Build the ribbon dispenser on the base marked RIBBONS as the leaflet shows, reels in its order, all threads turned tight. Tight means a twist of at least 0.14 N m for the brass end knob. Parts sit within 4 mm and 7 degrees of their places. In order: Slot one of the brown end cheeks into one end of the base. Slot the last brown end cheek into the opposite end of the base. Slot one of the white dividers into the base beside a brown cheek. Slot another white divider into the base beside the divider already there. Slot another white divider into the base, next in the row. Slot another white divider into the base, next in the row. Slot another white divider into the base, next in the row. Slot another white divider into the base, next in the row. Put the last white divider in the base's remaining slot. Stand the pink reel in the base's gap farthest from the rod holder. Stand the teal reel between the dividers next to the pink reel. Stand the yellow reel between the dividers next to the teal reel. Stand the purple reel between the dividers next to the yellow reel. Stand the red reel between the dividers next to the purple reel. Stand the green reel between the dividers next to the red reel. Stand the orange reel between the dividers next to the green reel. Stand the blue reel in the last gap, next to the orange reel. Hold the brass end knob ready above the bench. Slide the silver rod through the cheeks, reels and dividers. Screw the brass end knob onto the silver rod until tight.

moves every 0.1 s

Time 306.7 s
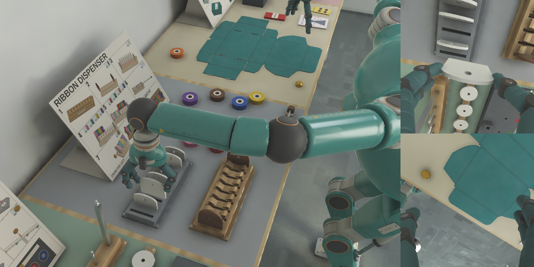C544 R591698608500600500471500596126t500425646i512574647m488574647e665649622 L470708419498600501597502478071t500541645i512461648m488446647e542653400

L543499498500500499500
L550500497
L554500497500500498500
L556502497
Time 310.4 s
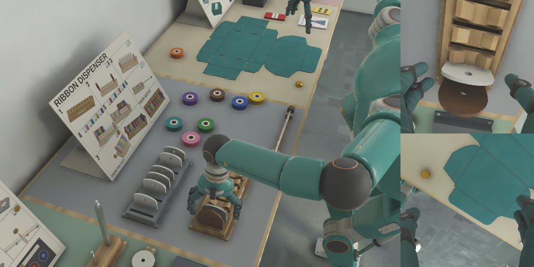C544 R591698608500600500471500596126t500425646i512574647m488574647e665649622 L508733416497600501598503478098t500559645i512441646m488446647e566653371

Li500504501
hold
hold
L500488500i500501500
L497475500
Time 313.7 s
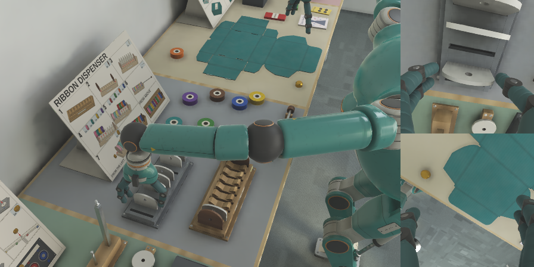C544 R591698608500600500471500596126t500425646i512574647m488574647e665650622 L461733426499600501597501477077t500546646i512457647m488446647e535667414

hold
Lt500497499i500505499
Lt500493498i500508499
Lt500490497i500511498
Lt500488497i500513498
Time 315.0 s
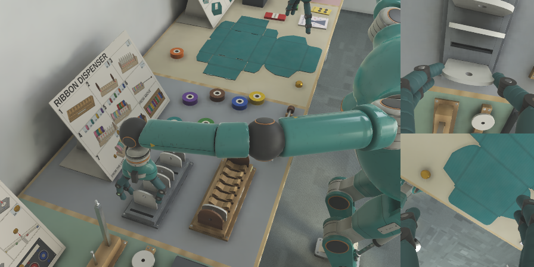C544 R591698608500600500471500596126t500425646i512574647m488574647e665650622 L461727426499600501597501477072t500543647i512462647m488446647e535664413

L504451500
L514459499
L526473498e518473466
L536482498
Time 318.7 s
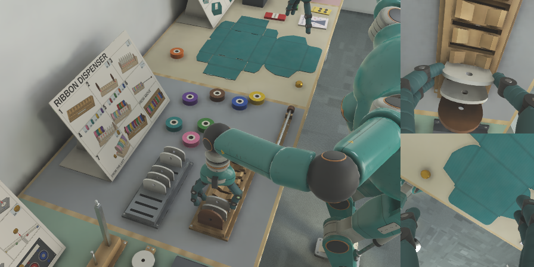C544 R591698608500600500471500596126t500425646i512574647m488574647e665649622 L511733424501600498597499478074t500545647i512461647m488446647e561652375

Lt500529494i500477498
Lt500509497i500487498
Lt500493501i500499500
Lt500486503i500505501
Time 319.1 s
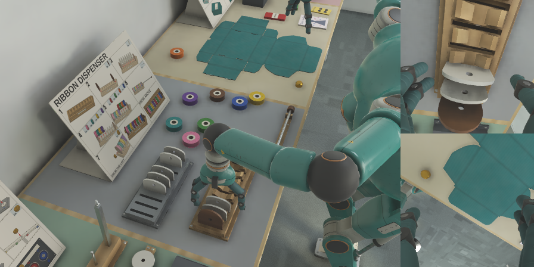C544 R591698608500600500471500596126t500425646i512574647m488574647e665649622 L511733424501600498597499478106t500566644i512440646m488446647e561652375

Lt500489502
Lt500494501
Lt500497500i500502500
hold
hold
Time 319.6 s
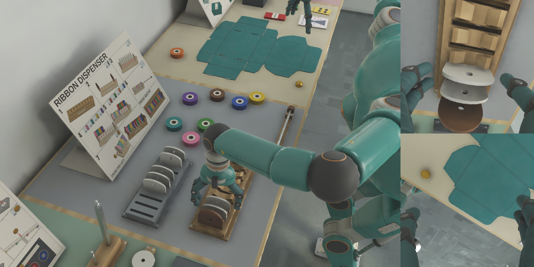C544 R591698608500600500471500596126t500425646i512574647m488574647e665649622 L511733424501600498597499478091t500554646i512446647m488446647e561652375

hold
L500488500
L497476501
L485470505500500501500
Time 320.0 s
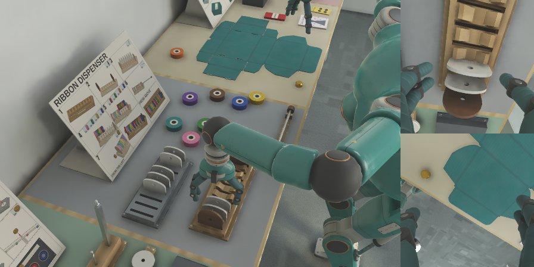C544 R591698608500600500471500596126t500425646i512574647m488574647e665649622 L510726424501600498598499478091t500554645i512446647m488446647e562652375

L471471510
L459482515
L453493517501500500500e471498533
L450499517501500501500
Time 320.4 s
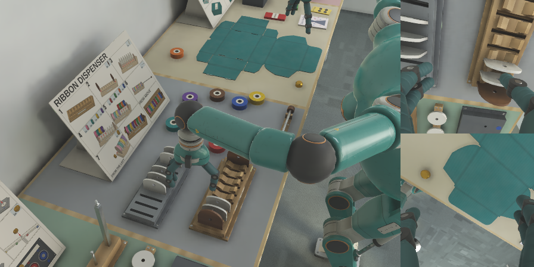C544 R591698608500600500471500596126t500425646i512574647m488574647e665649622 L494720430501600499598499478091t500554645i512446647m488446647e552651385

L449498517
L451500516500500501500
L453500516501500502500
L463500513
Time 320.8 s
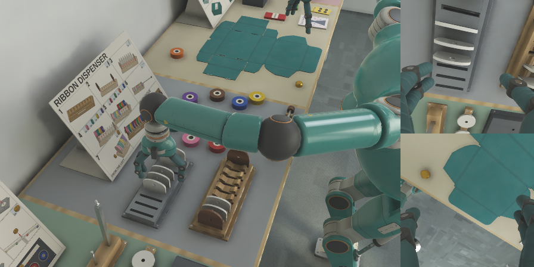C544 R591698608500600500471500596126t500425646i512574647m488574647e665649622 L473719437500600501598500478091t500554645i512446647m488446647e540655403

L474500508
L486500504
L495500501
hold
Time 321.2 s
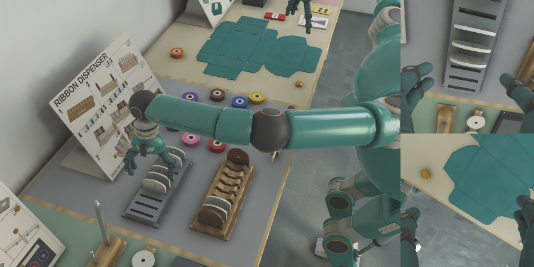C544 R591698608500600500471500596126t500425646i512574647m488574647e665649622 L466719439499600501598501478091t500554645i512446647m488446647e536658412

hold
L500509500
L500518500501500500500
L501525500e499509498
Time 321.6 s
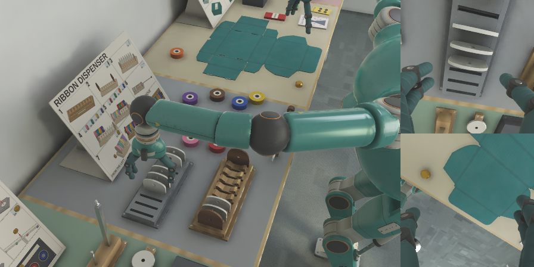C544 R591698608500600500471500596126t500425646i512574647m488574647e665649622 L466724439499600502598502478091t500554645i512446647m488446647e536659412

L500526500501501500500e500508499
L500523500
L500517500501500500500
L500509500
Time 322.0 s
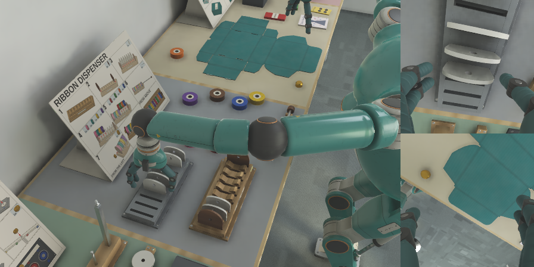C544 R591698608500600500471500596126t500425646i512574647m488574647e665649622 L466733439499600503597502477091t500554645i512446647m488446647e536663412

hold
hold
Lt500492500i500508500
Lt500488500i500518500
hold
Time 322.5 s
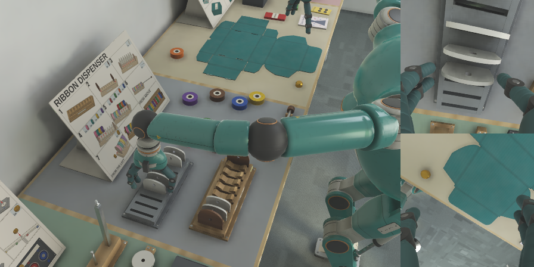C544 R591698608500600500471500596126t500425646i512574647m488574647e665649622 L466733439499600503597502477081t500548646i512453647m488446647e536664411

hold
Li500506500
Lt500493499i500508500
Lt500490498i500511499
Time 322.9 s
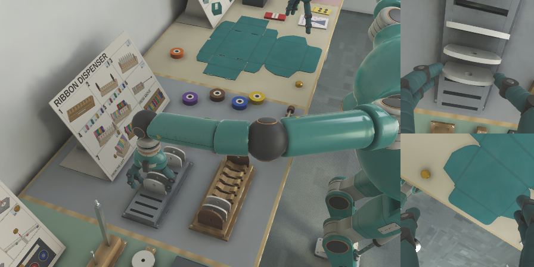C544 R591698608500600500471500596126t500425646i512574647m488574647e665649622 L466733439499600503597502477073t500543645i512461647m488446647e536663411

Lt500488498i500514499
Lt500488498i500517498
Li500520497
Lt500489499i500521496
hold
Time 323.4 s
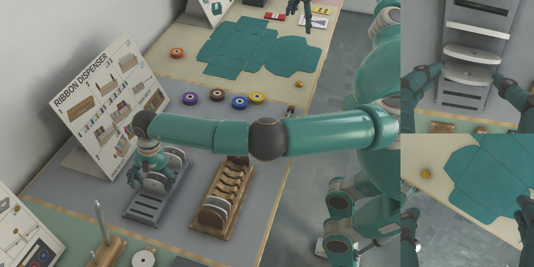C544 R591698608500600500471500596126t500425646i512574647m488574647e665649622 L466733439499600503597502477071t500542645i512461647m488446647e536663411

L500498500
L500486500
L501472500
L506459499
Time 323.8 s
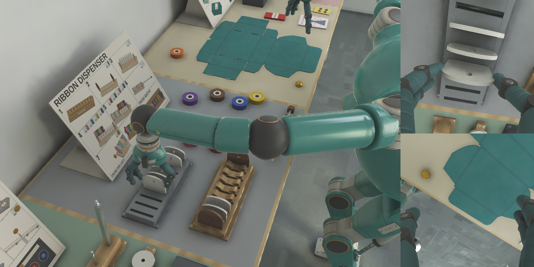C544 R591698608500600500471500596126t500425646i512574647m488574647e665649622 L466727439499600503597502477072t500542645i512461647m488446647e536661411

L513454498
L528466495e515473473
L542483492499500499500
L551494490
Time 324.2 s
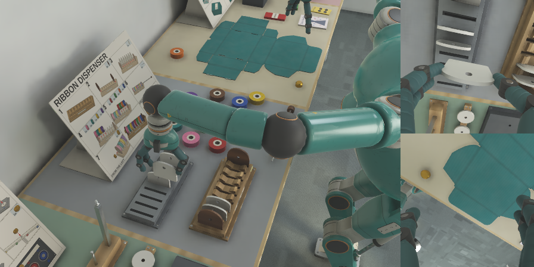C544 R591698608500600500471500596126t500425646i512574647m488574647e665649622 L477713437498600502597502477072t500542645i512461647m488446647e543650399

L555498490
L557500490500500498500
L556501490
L550510491499500497500
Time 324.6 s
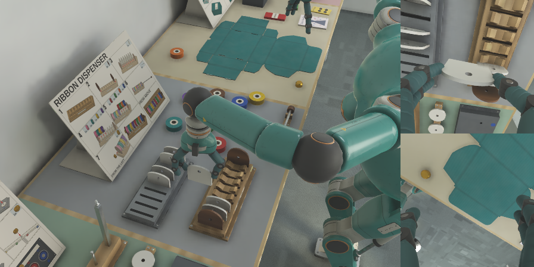C544 R591698608500600500471500596126t500425646i512574647m488574647e665649622 L501713433499600501597501477072t500542645i512461647m488446647e556648381

L541521493499500496500
L525528496499500495500
L509528499499500495500e496502503
L501519500499500496500
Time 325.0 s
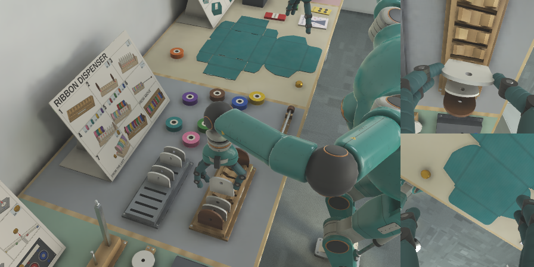C544 R591698608500600500471500596126t500425646i512574647m488574647e665649622 L513723431505600499597495477072t500542645i512461647m488446647e560650377

hold
L500501500
hold
hold
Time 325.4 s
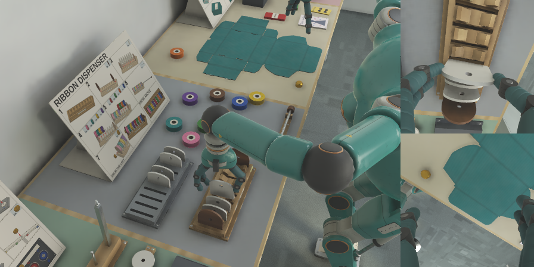C544 R591698608500600500471500596126t500425646i512574647m488574647e665649622 L513725431507600499597493477072t500542645i512461647m488446647e559650378

L500504500500499501500
L500509500
L500510500
L500508500
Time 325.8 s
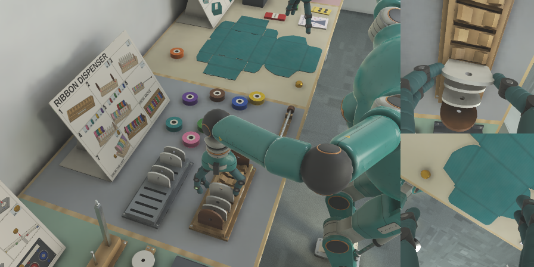C544 R591698608500600500471500596126t500425646i512574647m488574647e665649622 L513728431506600499597494478072t500542645i512461647m488446647e559651378

L500506500
L500506500
L499504501
L498502501
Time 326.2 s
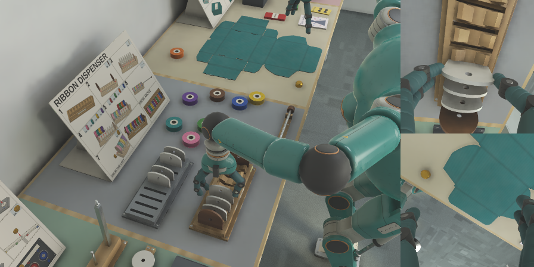C544 R591698608500600500471500596126t500425646i512574647m488574647e665649622 L513730431506600499597494478072t500542645i512461647m488446647e558651378

L499502500500500502500
L502503499501500504500
L503504499502500505500
L503505500502500505500
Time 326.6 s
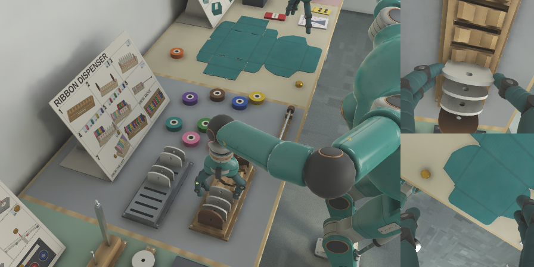C544 R591698608500600500471500596126t500425646i512574647m488574647e665649622 L513732431500600500598500478072t500543645i512462647m488446647e560652377

L502505500
L501506499
hold
L500502500
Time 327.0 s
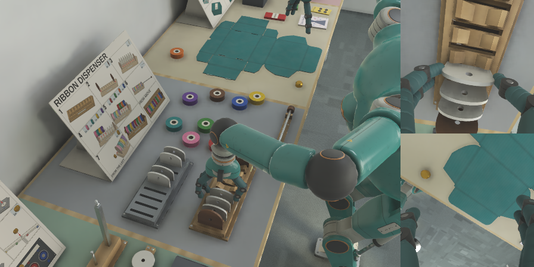C544 R591698608500600500471500596126t500425646i512574647m488574647e665649622 L514734431498600501598502478072t500543645i512462647m488446647e560652376

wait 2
Lt500507500i500495500
Lt500518499i500479499
Lt500522498i500478499
Lt500514499i500479498
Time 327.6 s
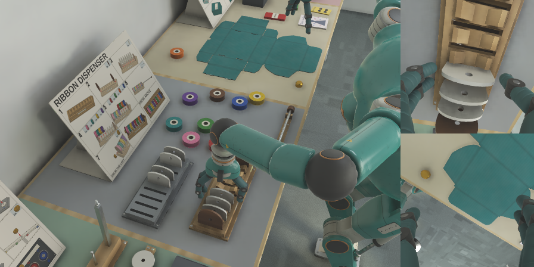C544 R591698608500600500471500596126t500425646i512574647m488574647e665649622 L513734431499600501598502478094t500557645i512447647m488446647e560652376

Lt500499500i500495499
Lt500493501i500503500
Lt500492502i500506501
Lt500496501i500505501
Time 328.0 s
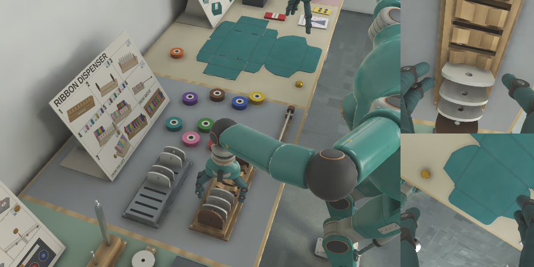C544 R591698608500600500471500596126t500425646i512574647m488574647e665649622 L514734431499600501598502478094t500556645i512443646m488446647e560652376

hold
hold
L500488500
L497475501
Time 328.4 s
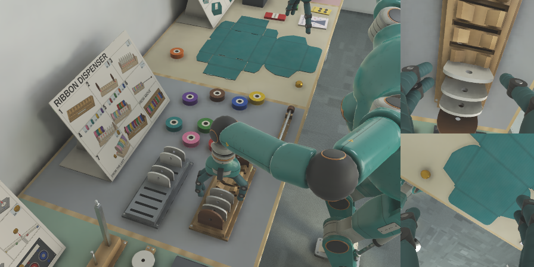C544 R591698608500600500471500596126t500425646i512574647m488574647e665649622 L513730431498600501598502478091t500554645i512445647m488446647e561652376

L486469505
L472470510
L460480514
L452492516e471499533
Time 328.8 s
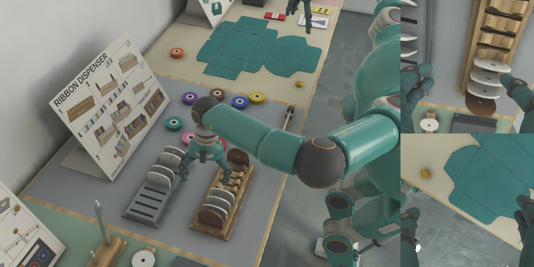C544 R591698608500600500471500596126t500425646i512574647m488574647e665649622 L500720435499600501598501478091t500554645i512446647m488446647e556650381

L449499516500500500500e470500538
L449499517
L450499517
L452499516
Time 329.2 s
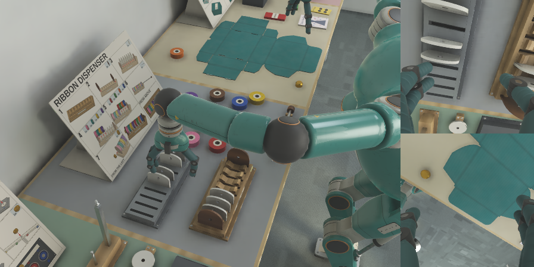C544 R591698608500600500471500596126t500425646i512574647m488574647e665649622 L478719443500600502598501478091t500554645i512446647m488446647e543652399

L461499512
L473500509500501501500
L486500504
hold
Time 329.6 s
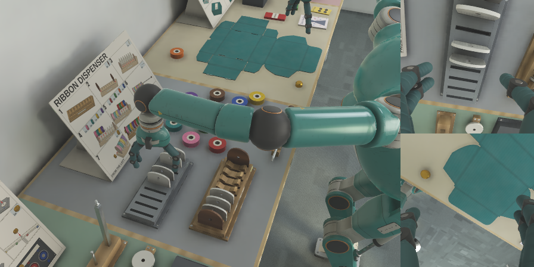C544 R591698608500600500471500596126t500425646i512574647m488574647e665649622 L469719446499600502597501477091t500554645i512446647m488446647e537656413

hold
L500500500
L500502500
L500509500
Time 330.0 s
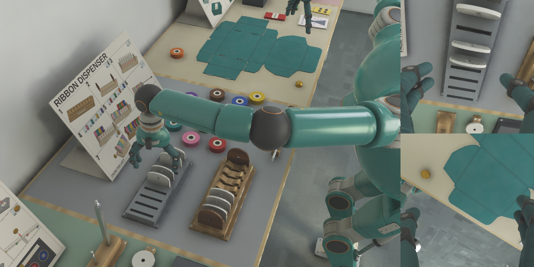C544 R591698608500600500471500596126t500425646i512574647m488574647e665649622 L469720446499600502597502477091t500554645i512446647m488446647e537656412

L500518500500499500500
L500524500
L500526500e498509501
L500523500e498506502
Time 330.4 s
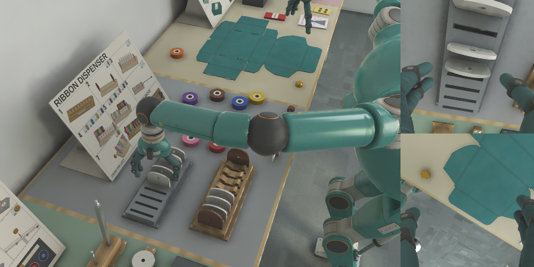C544 R591698608500600500471500596126t500425646i512574647m488574647e665649622 L469730446499600502598501478091t500554645i512446647m488446647e536660412

L500517500
L500509499
hold
hold
hold
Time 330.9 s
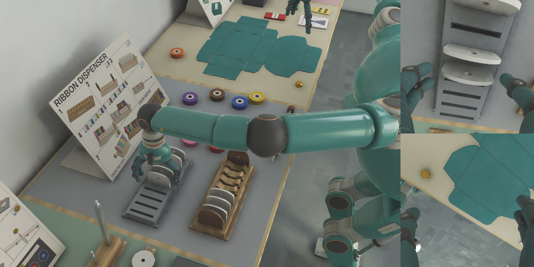C544 R591698608500600500471500596126t500425646i512574647m488574647e665649622 L469733446499600502598502478091t500554645i512446647m488446647e536662413

Lt500488500i500518500
hold
Li500515500
hold
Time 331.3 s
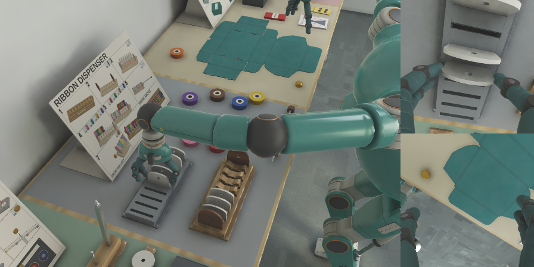C544 R591698608500600500471500596126t500425646i512574647m488574647e665649622 L469733446499600502598502478074t500544646i512460647m488446647e536662413

Lt500495499i500507499
Lt500491498i500510499
Lt500489497i500513498
Lt500488498i500516498
Lt500488499i500519497
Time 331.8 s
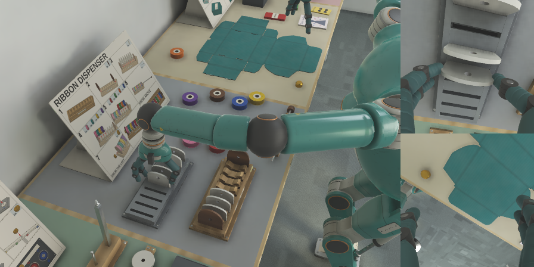C544 R591698608500600500471500596126t500425646i512574647m488574647e665649622 L469733446499600502598502478071t500542644i512461647m488446647e536662413

Lt500488500i500521496
hold
hold
L500487501
